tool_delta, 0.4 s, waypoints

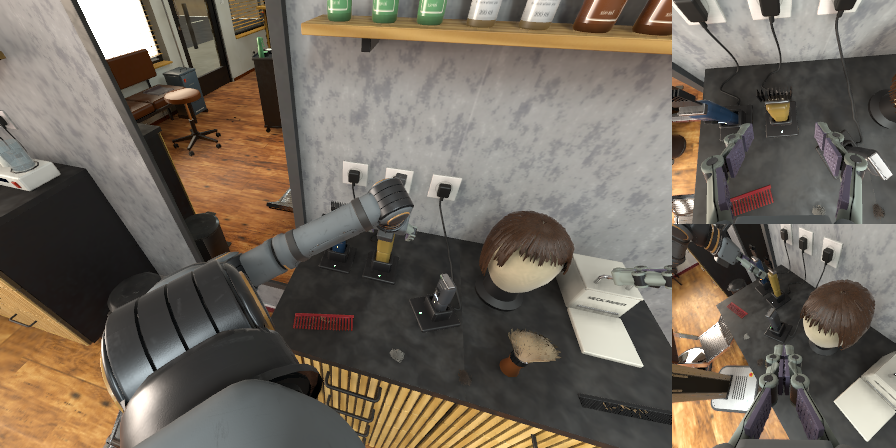R 472 375 281, -54 66 52, 79 19 59, 0. L 134 496 511, 18 83 53, 94 1 -33, 80. Camera 710, 0 68 74, 100 0 0

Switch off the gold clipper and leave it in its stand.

R500500500500500500501 L505493502503502495500
